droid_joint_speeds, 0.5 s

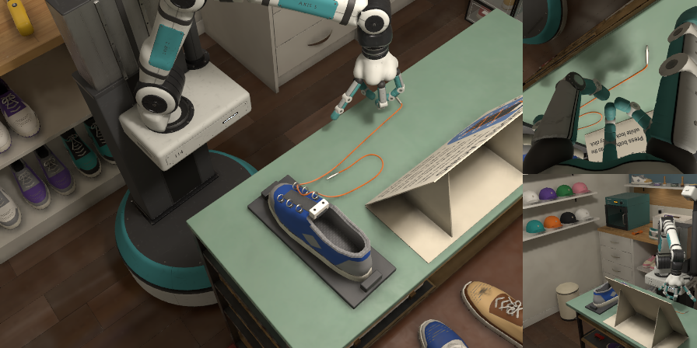R joints -41 17 89 -5 68 40, 499 358 61, 14 0 -99, 99 6 14, 13, tips 0 -14 133, 111 -36 131, 9 12 133, -8 12 133, -113 -37 129. Torso joints 450. Base. Camera 1087 -420 1114, -48 33 -81, 66 75 -8

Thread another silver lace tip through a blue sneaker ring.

[0.13, -0.14, 0.16, -0.03, -0.06, -1.92, 0.92, 0.000, 0.000, 0.000, 0.000, 0.000, 0.000, 0.000, 0.000, 0.000, 0.000, 0.000, 0.000, 0.000, 0.000, 0.000, 0.000, 0.000, 0.000, 0.000]
